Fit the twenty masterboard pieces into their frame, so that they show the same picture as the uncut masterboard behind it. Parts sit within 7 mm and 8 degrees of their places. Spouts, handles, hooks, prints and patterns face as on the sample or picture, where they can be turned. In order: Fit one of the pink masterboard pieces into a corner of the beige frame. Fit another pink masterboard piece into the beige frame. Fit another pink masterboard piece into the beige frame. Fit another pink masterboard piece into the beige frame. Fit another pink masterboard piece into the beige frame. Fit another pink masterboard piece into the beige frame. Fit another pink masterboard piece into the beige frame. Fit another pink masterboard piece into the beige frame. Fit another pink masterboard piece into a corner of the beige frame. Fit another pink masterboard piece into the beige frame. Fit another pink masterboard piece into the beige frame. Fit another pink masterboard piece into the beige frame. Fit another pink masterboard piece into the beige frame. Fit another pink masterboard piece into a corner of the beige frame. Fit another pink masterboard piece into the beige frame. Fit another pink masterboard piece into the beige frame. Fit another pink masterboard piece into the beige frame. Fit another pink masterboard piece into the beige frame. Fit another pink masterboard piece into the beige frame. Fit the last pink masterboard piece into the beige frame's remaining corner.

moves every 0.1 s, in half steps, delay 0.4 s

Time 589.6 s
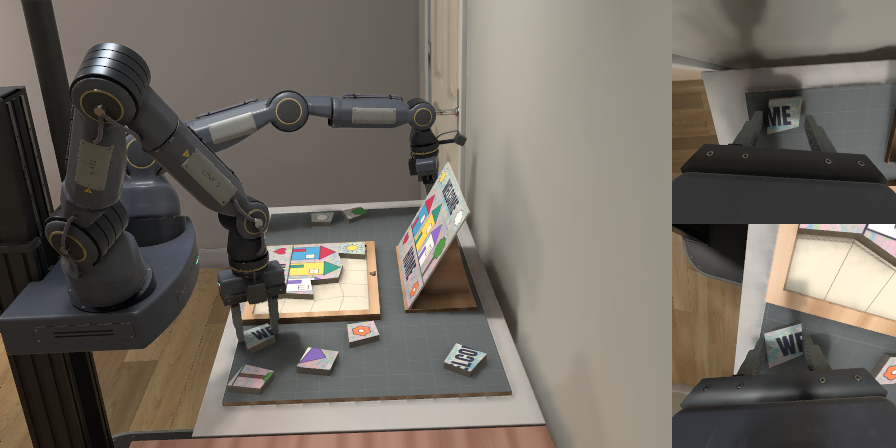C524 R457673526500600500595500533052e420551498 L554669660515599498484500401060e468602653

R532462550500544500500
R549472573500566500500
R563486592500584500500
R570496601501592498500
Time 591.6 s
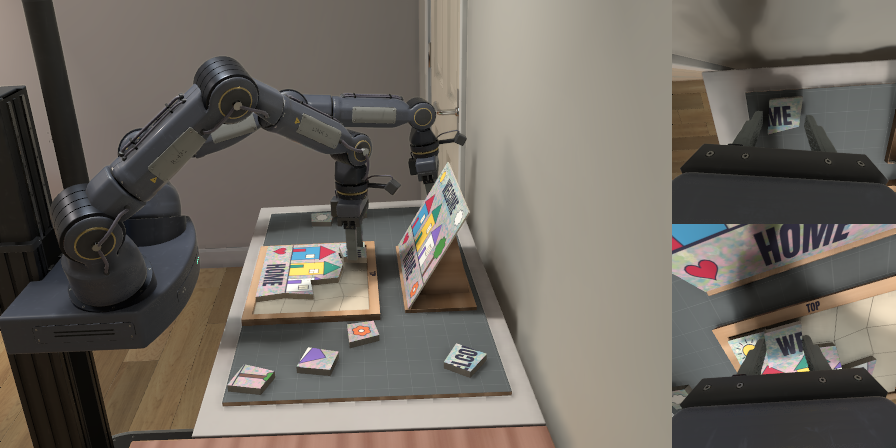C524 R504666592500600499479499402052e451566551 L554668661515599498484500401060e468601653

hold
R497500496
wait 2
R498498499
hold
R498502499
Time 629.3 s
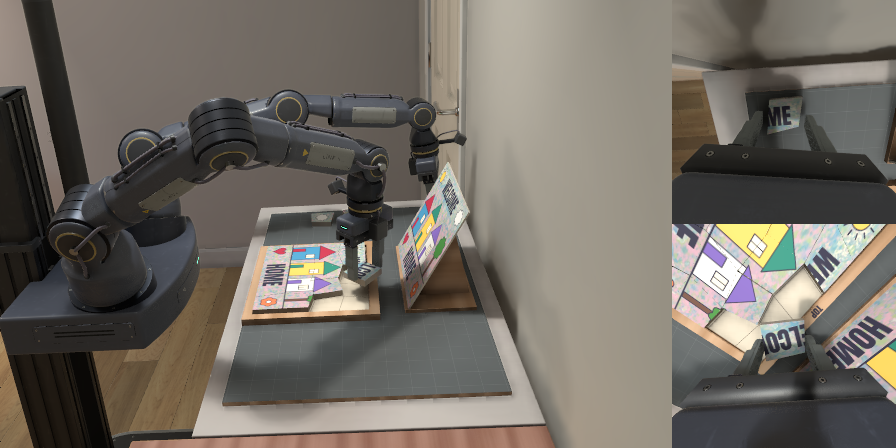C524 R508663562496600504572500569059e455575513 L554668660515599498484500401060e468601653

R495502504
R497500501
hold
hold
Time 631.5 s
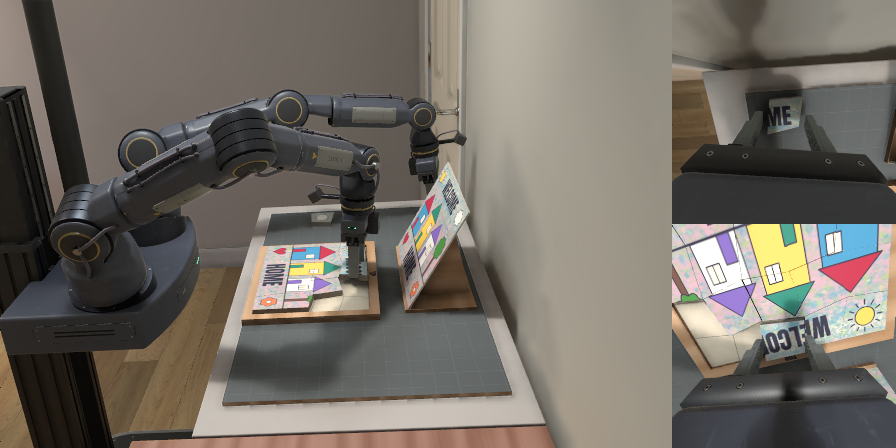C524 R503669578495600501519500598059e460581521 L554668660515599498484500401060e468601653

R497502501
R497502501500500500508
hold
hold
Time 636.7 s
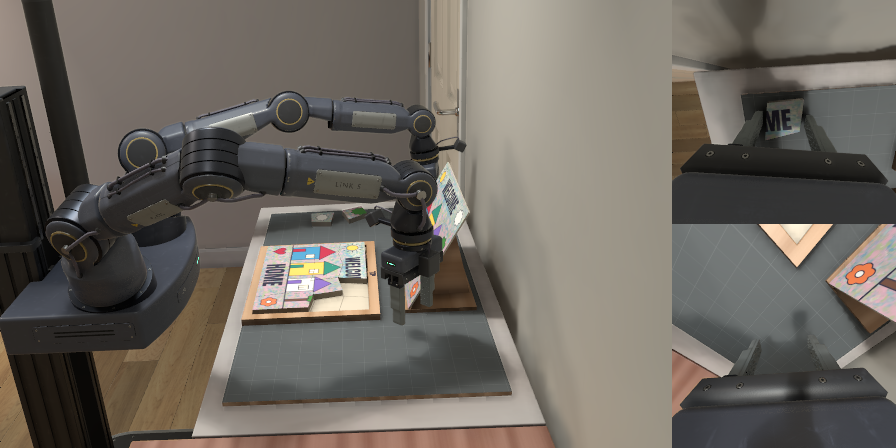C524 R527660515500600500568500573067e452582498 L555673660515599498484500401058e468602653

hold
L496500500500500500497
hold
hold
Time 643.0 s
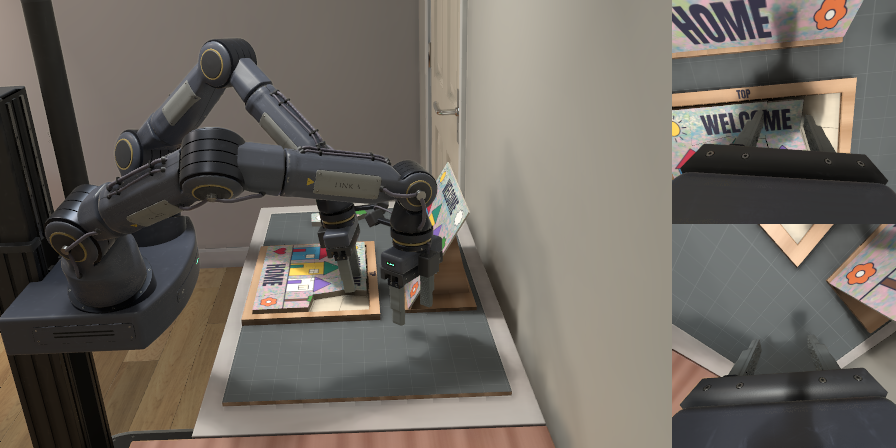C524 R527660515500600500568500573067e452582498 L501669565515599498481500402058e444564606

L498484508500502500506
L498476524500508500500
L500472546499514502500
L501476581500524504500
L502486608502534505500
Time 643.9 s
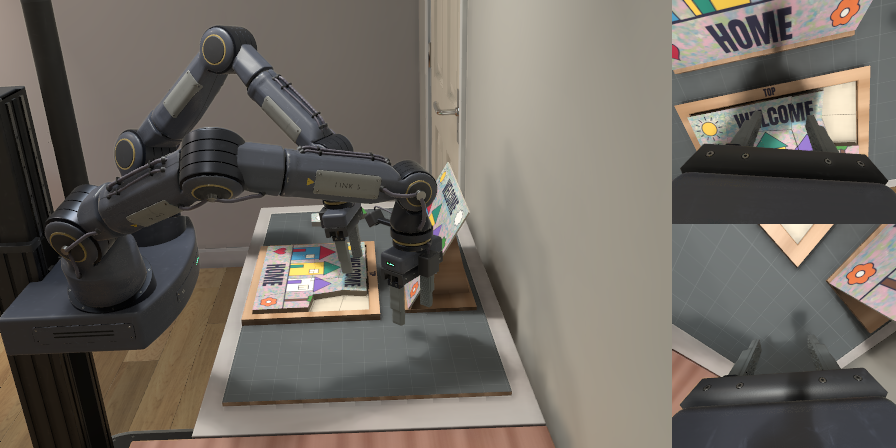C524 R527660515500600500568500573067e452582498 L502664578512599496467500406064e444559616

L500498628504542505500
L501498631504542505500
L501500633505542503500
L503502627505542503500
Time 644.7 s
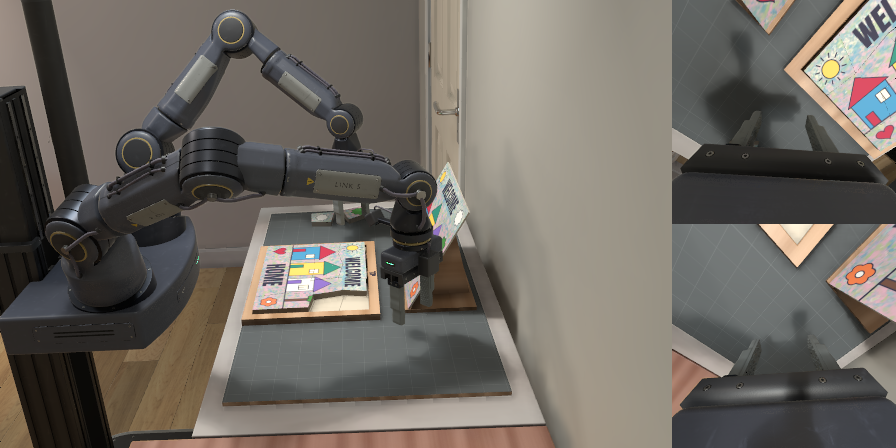C524 R527659515500600500568500573067e452582498 L503663635503600496418500443064e442557656

L501514548503516499500
L498510524503508499500
L498504508
L499500502
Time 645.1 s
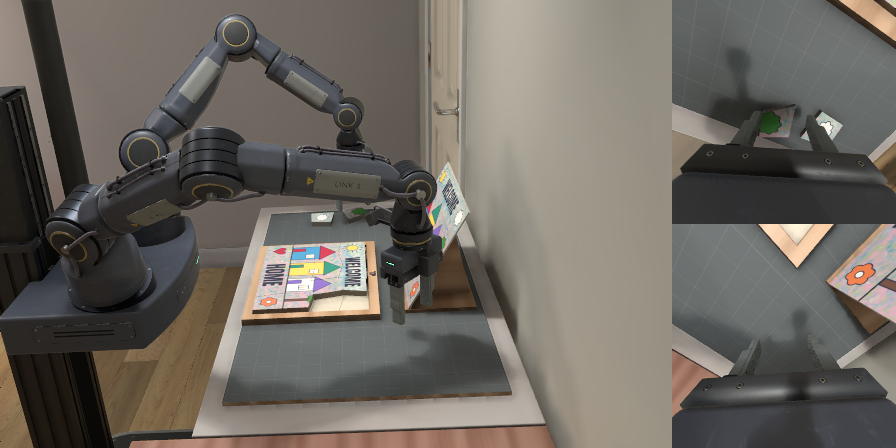C524 R527659516500600500568500573067e452582498 L504666660499600499405499468064e441561668

L500498500500500500500
hold
L498500499
L498506499
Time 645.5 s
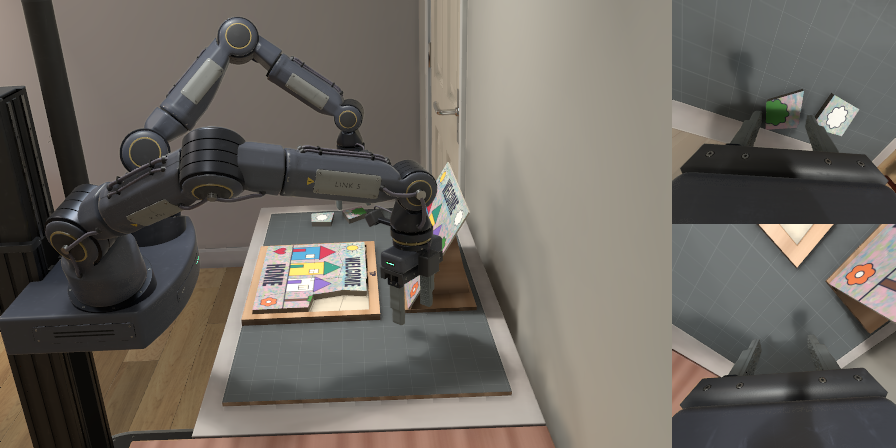C524 R527659515500600500568500573067e452582498 L504668665500600500404500473064e441563671

L499512497
L499516497
L499516497
L498512499
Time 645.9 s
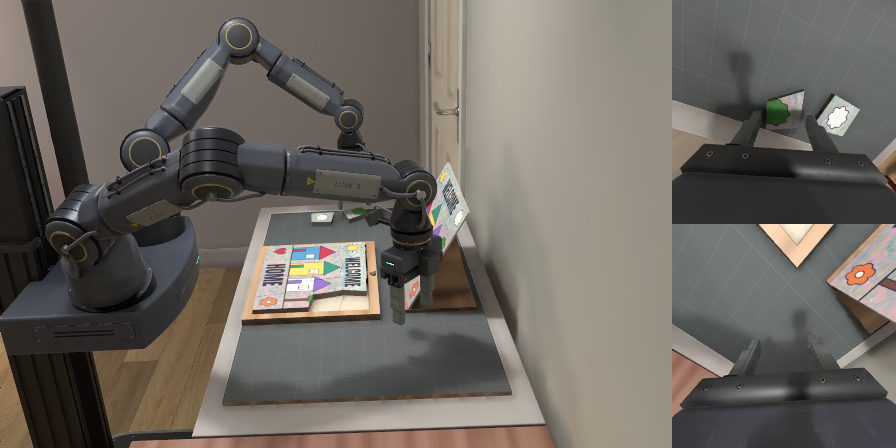C524 R527659516500600500568500573067e452582498 L504669665500600500404500473064e441563671

L497506501
hold
hold
L500498500500502500497
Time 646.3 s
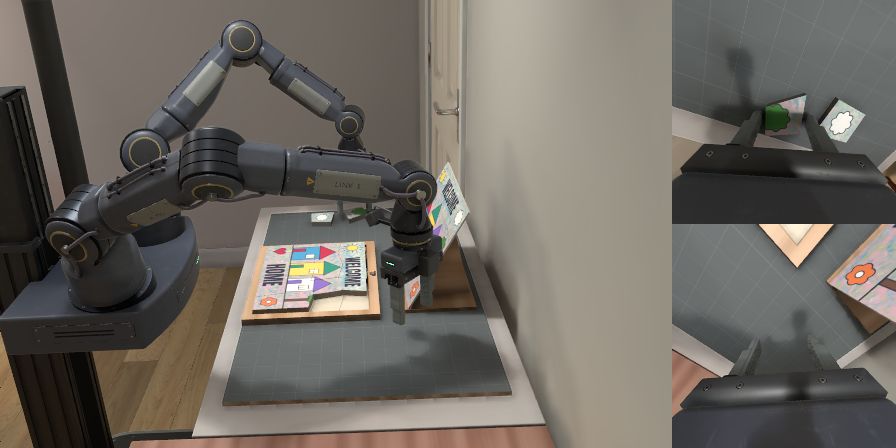C524 R527659515500600500568500573067e452582498 L505672664500600500404500473064e443565671

hold
hold
hold
hold
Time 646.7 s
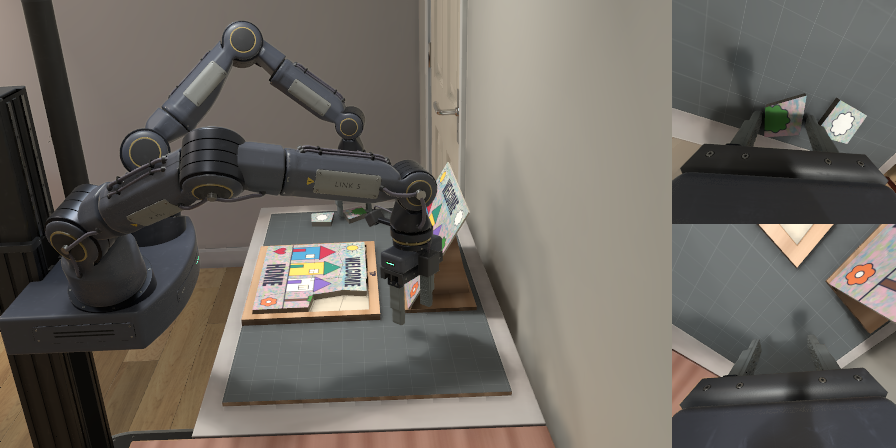C524 R527659515500600500568500573067e452582498 L504673664500600500404500474064e443565671

L498498499500500500497
hold
L498498499500500500497
hold
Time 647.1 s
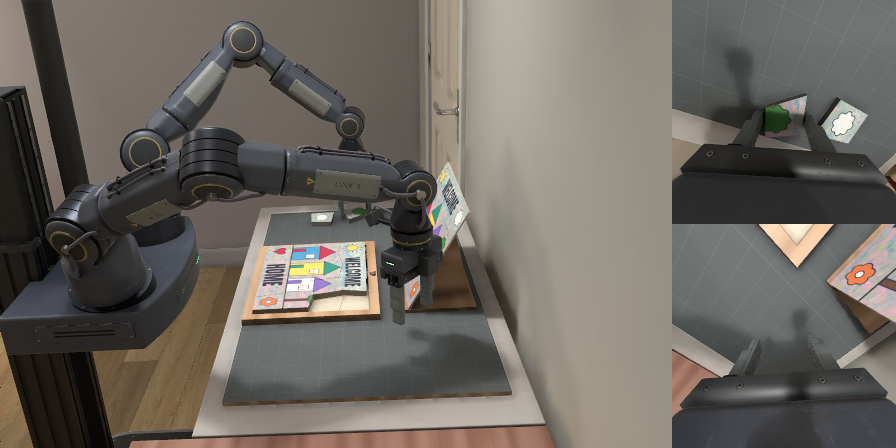C524 R527659515500600500568500573067e452582498 L505673664499600500403500474061e443565671

L497500501500500500497
hold
L497500501500500500497
hold
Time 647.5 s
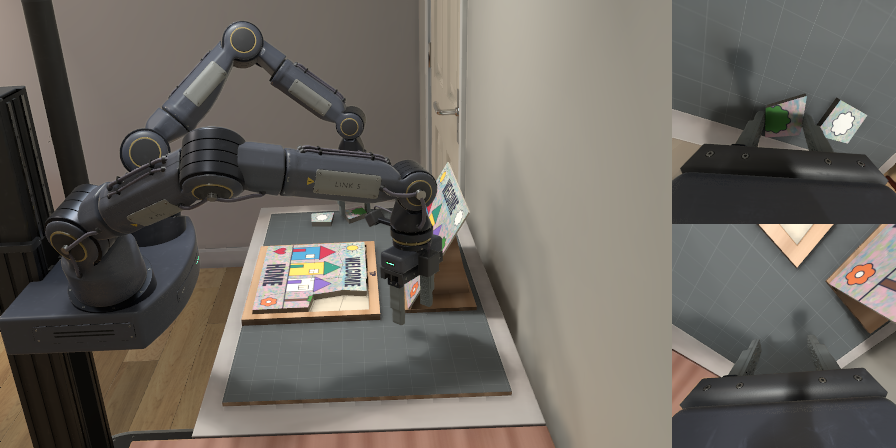C524 R527659515500600500568500573067e452582498 L505673664499600500403499474055e443565671

hold
L497490501
L497478498501498498500
L498464487501492498500
L496460475500482500500
L492464445500464500500
L487472417500444500500
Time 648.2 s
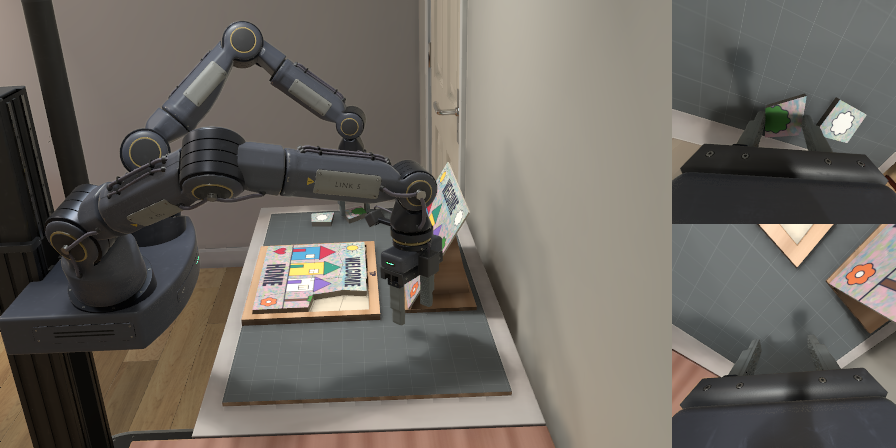C524 R527660515500600500568500573067e452582498 L504672664499600500403499474053e443565671

L485484396500430500500
L483494383500422500500
L480498379500418500500
L482498380500418500500
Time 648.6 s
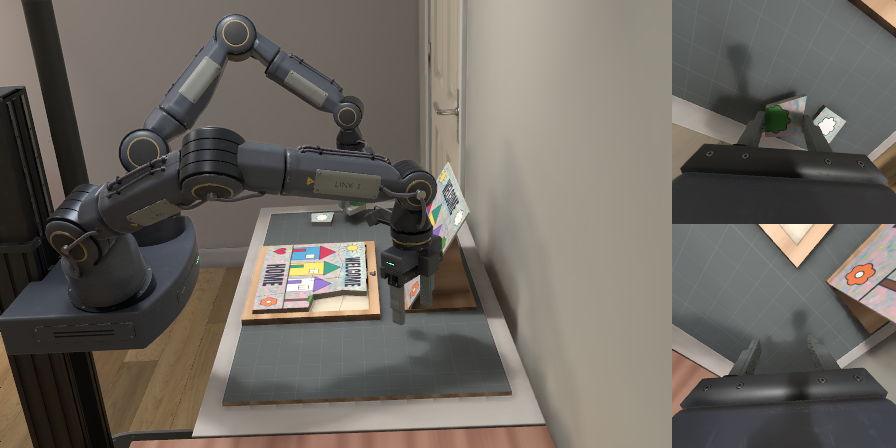C524 R527659516500600500568500573067e452582498 L504665658500600500409500459053e440560667

L480498379500418500500
L483498383500418500500
L483500383498418499500
L483500378498418499500
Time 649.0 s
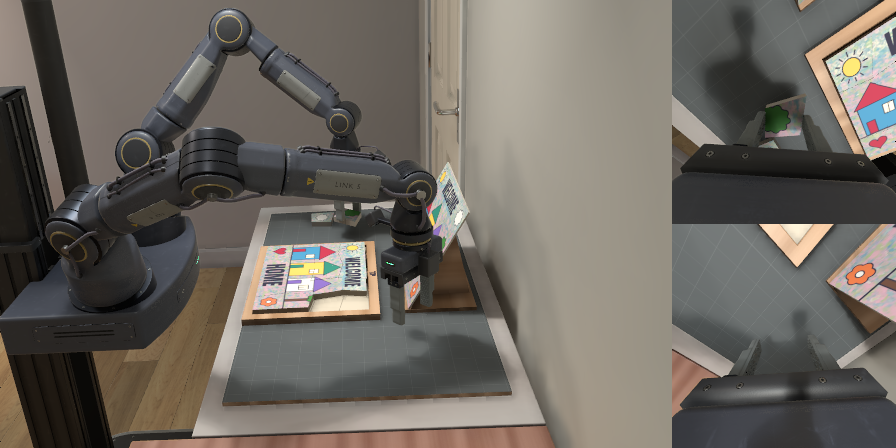C524 R527659515500600500568500573067e452582498 L500663633500600500444500417053e441555652

L482498380500418500500
L481498382500418500500
L482498385500418500500
L482500385500418500500
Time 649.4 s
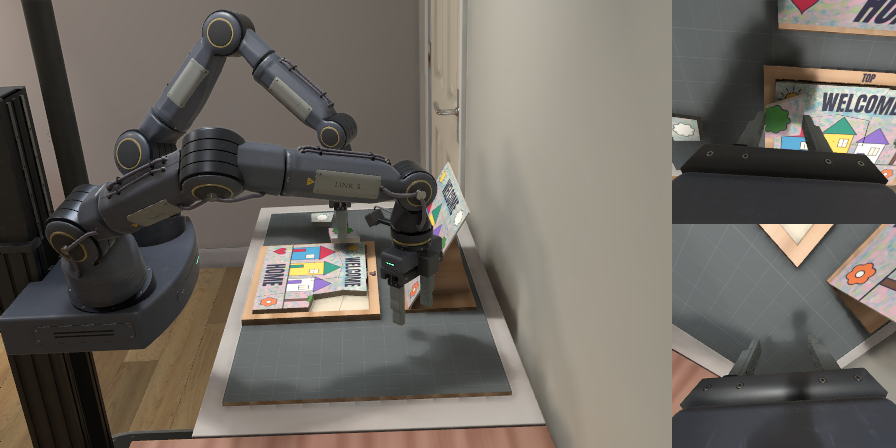C524 R527660515500600500568500573067e452582498 L497663607500600500503500400053e442554633

L483502383498420499500
L482506387498422499500
L484510404500432500500
L487512424500448500500
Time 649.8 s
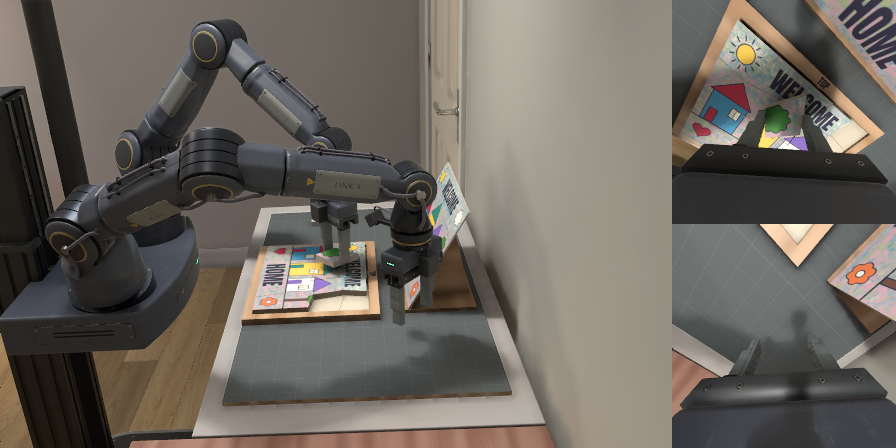C524 R527660515500600500568500573067e452582498 L493663581499600501561501421053e439556612

L493508455498468499500
L496506479498484499500
hold
L497500501500498500500
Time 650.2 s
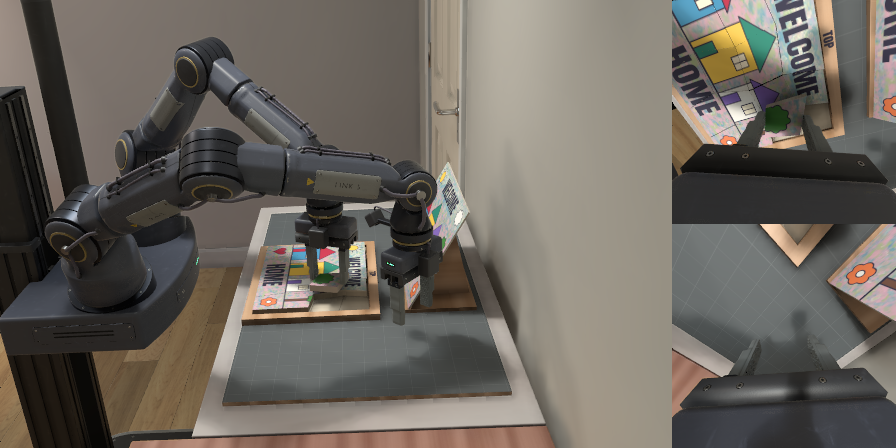C524 R527660515500600500568500573067e452582498 L489664556499600501594501466053e434564593

hold
hold
L497502505499500497500
L496506507498500495500
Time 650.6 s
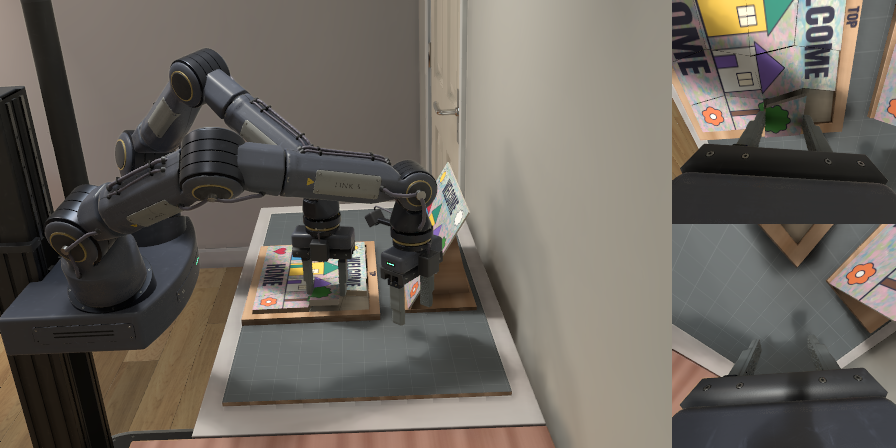C524 R527660515500600500568500573067e452582498 L489666549499600500598501482053e433567588

L496508507
L498508503
L496506503
L495502504
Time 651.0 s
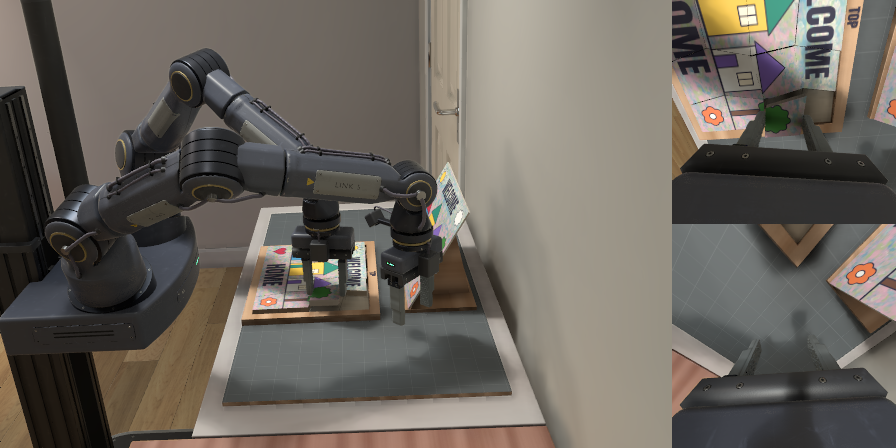C524 R527660515500600500568500573067e452582498 L489666550500600500598500482053e433567588

L495500504
L496502503
L496504503
L498504503
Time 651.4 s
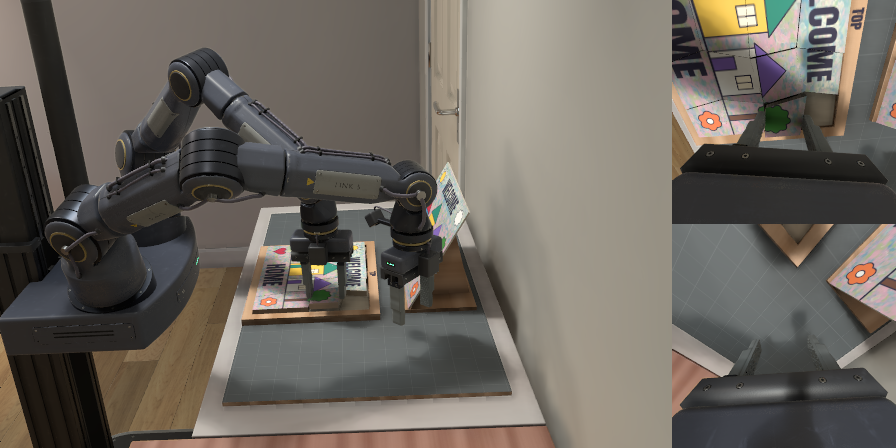C524 R527660515500600500568500573067e452582498 L488668550501600500598499482053e433567588

L499502502
L499502502500500500508
hold
hold
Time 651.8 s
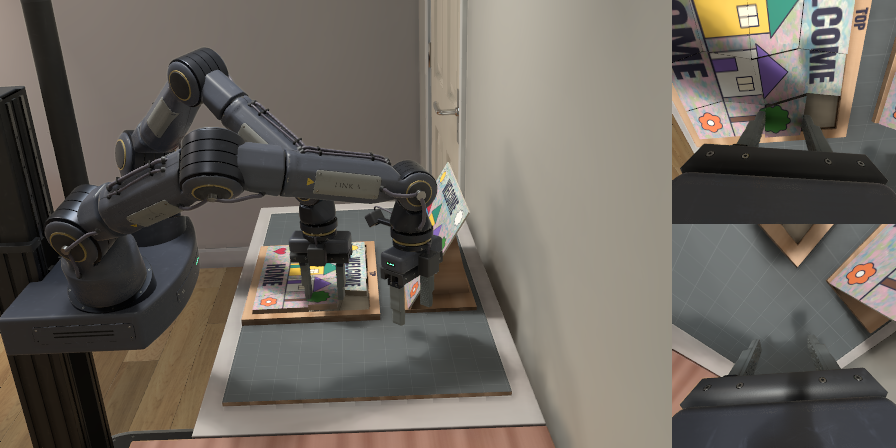C524 R527660515500600500568500573067e452582498 L488669551501600500598499482053e433567588

hold
hold
hold
L496490503
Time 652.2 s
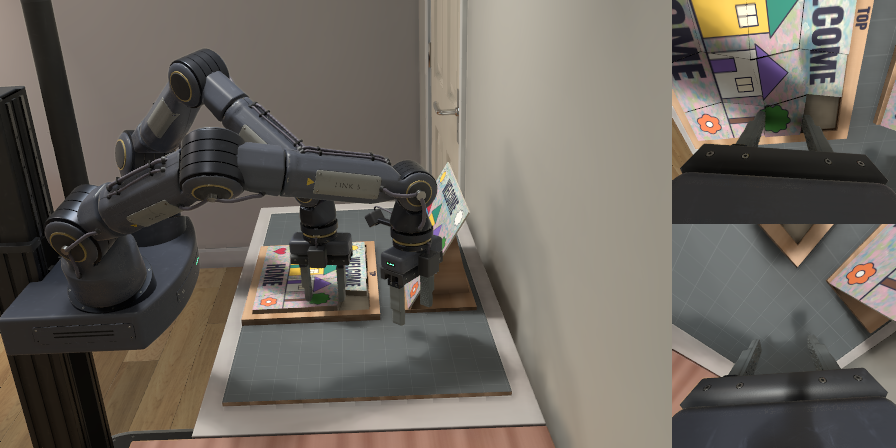C524 R527660515500600500568500573067e452582498 L488670551501600500598499482061e433567587

L497482505500500500503
L497476521
L496472544
L497476576500498500500
L496484603500496500500
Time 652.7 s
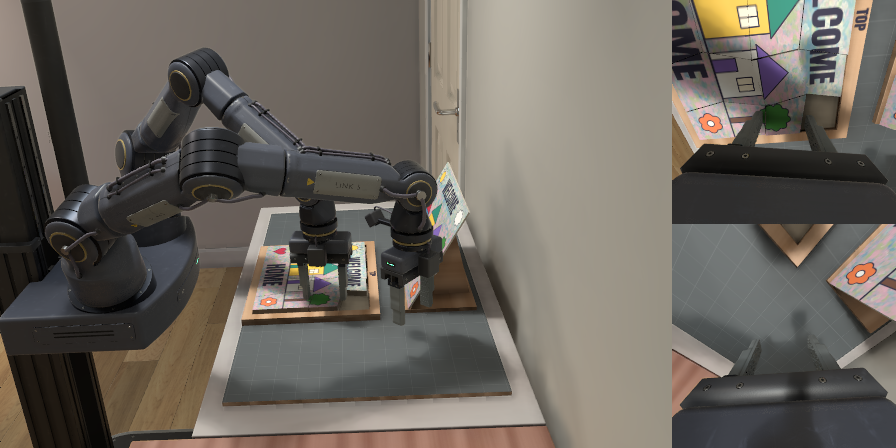C524 R527660515500600500568500573067e452582498 L488669551501600500598499482061e433567588

L493492615500494500500
L493496620500494500500
L495498621500496500500
L495500625500496500500e509474574
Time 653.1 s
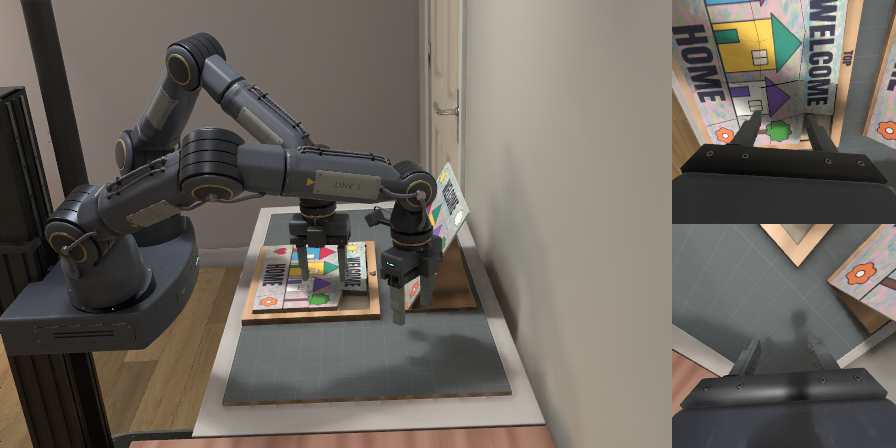C524 R527660515500600500568500573067e452582498 L487664563501600500599499483064e431560594

L494500622500496500500
L494498622502494501500
L493498624502494501500
L493500620500496500500
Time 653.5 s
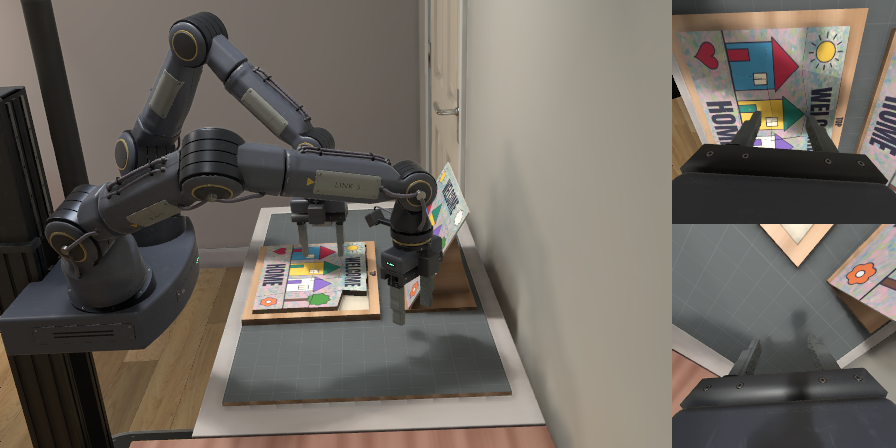C524 R527660515500600500568500573067e452582498 L487663589501600499599499487064e431552608

L495500625500496500500
L495500625500494500500
L494506622
L494512618502496501500
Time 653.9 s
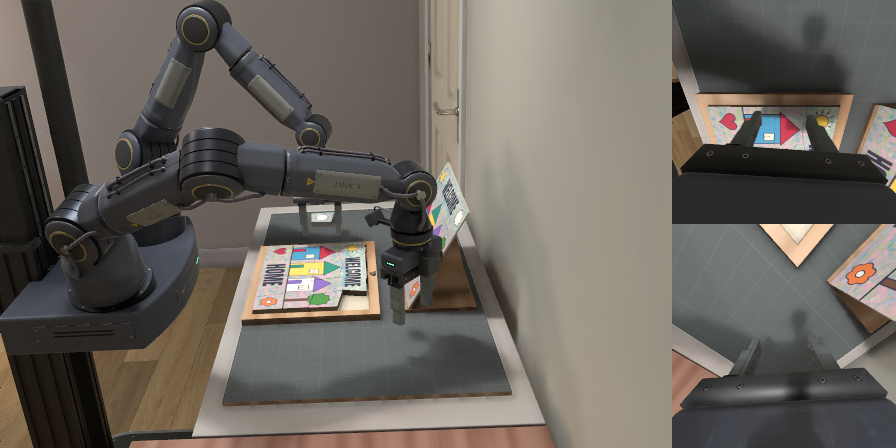C524 R527660515500600500568500573067e452582498 L485663616501600500600499491064e432548623

L495516600502496501500
L496516573
L496514548501498498500
L497510521
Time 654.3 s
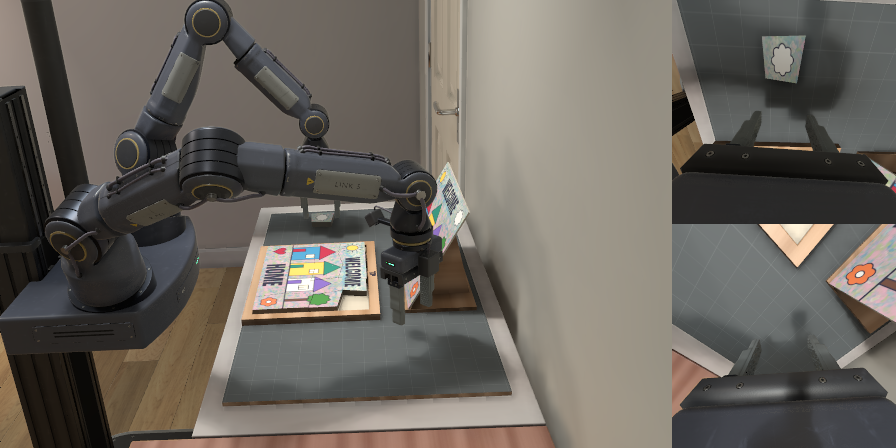C524 R527659515500600500568500573067e452582498 L484665643501600499600499494064e432546638

L498504508
hold
hold
hold
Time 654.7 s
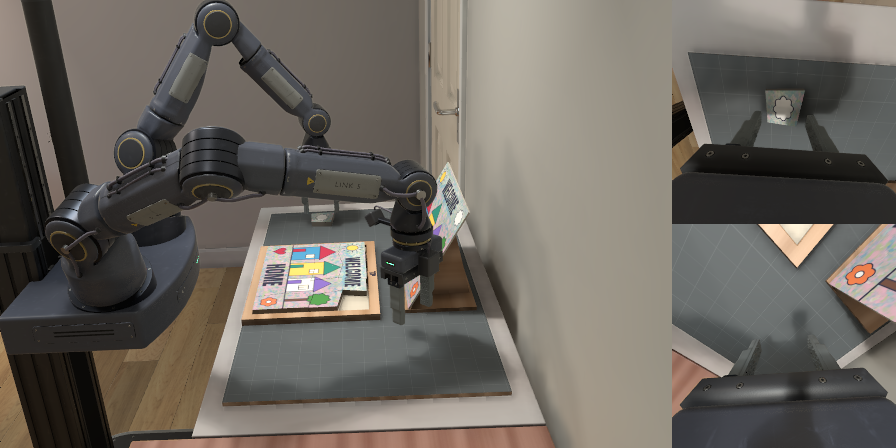C524 R527659515500600500568500573067e452582498 L484668657501600500600499496064e434549646

hold
hold
L498500499
L499500497
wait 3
L496504503499498502500
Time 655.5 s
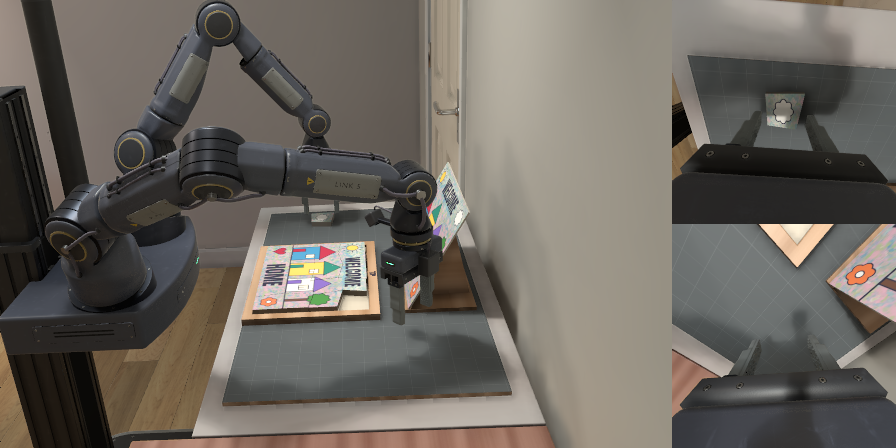C524 R527659515500600500568500573067e452582498 L484668658501600500600499496064e435549647

L495512504
L496516503
L496516500
L496512500
L497506501
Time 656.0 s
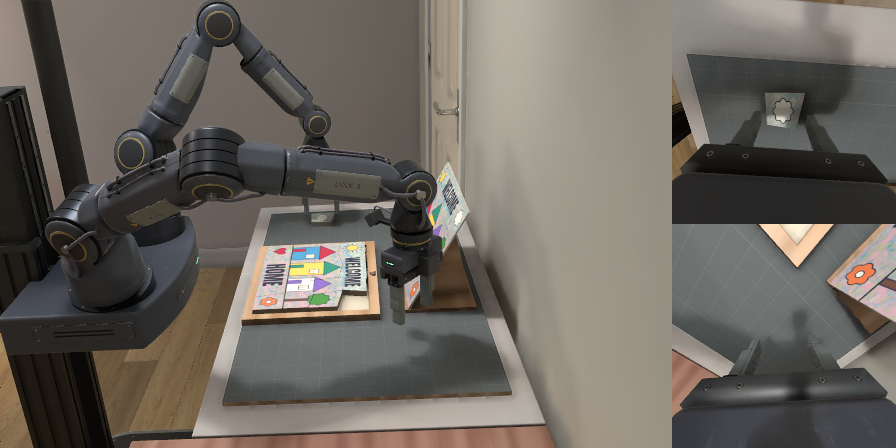C524 R527659515500600500568500573067e452582498 L484669657500600500600500496064e435549647

hold
hold
L500498500500500500497
hold
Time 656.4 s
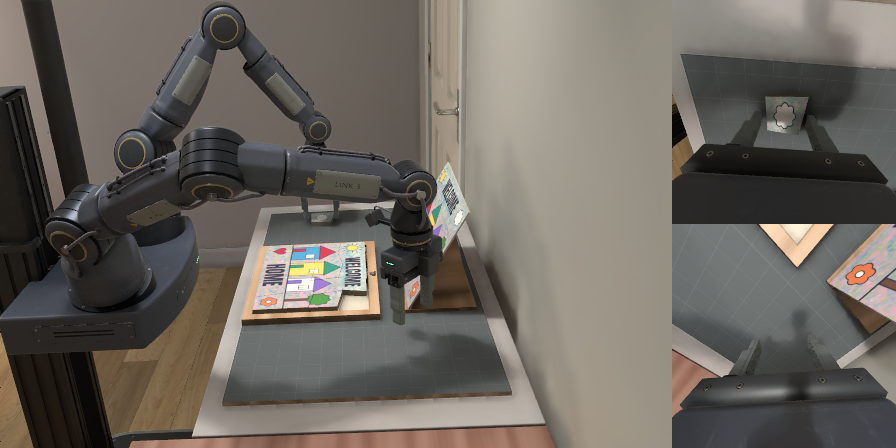C524 R527659515500600500568500573067e452582498 L484672658500600500600500497064e437551647

hold
L497500501
L497500501500500500497
hold
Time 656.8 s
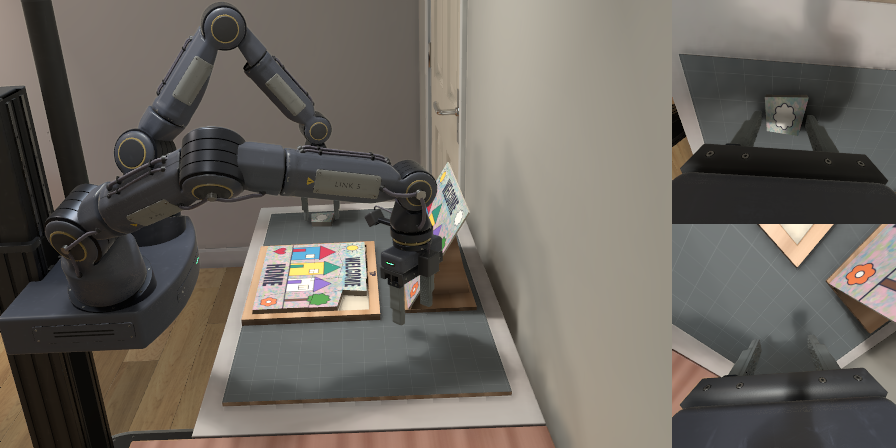C524 R527659515500600500568500573067e452582498 L484673658500600500600500497064e438551647

L497498501500500500497
hold
L498498499500500500497
hold
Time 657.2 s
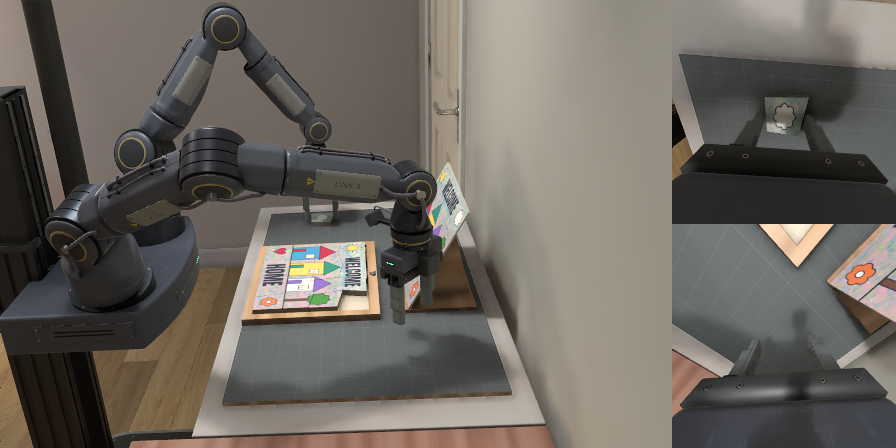C524 R527659515500600500568500573067e452582498 L484673658500600500600500497058e438551647

L499500502500500500497
hold
hold
L497488501
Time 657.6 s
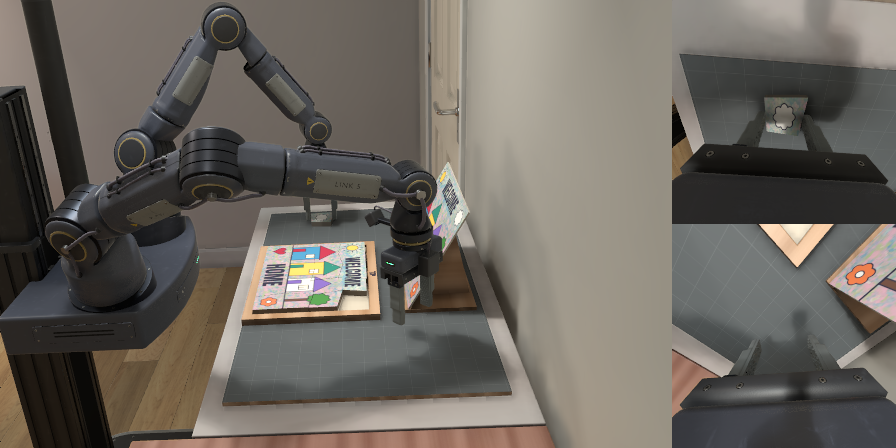C524 R527659515500600500568500573067e452582498 L484673657500600500600500497053e438551647

L498478499
L500466488500508500500
L502460476500522500500
L508464449500544500500
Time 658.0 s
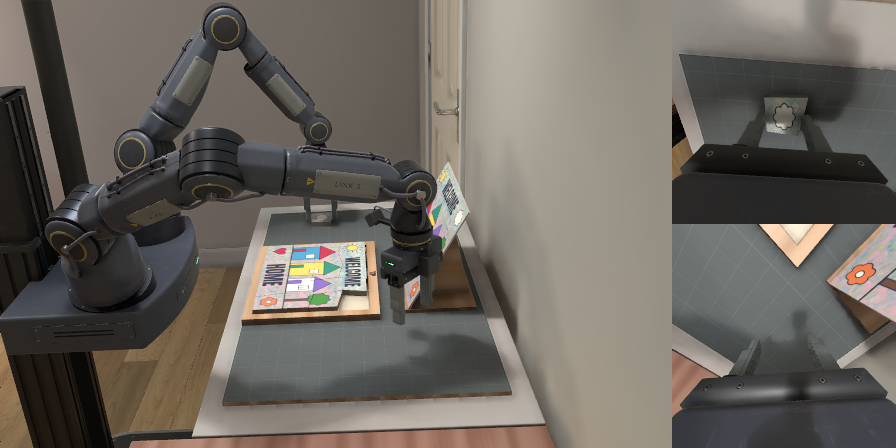C524 R527659515500600500568500573067e452582498 L484673658499600500600500497053e438551647

L513472423500566500500
L518484402500584500500
L518494393500592500500
L518498389500594500500
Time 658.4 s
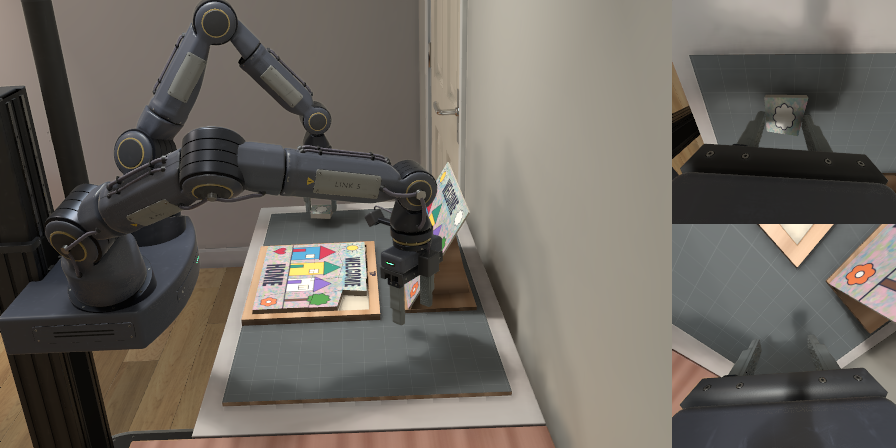C524 R527659515500600500568500573067e452582498 L484665654500600500599500485053e434548646

L518498389498596499500
L517500391498596499500
L518500389498596499500
L519498392500594500500
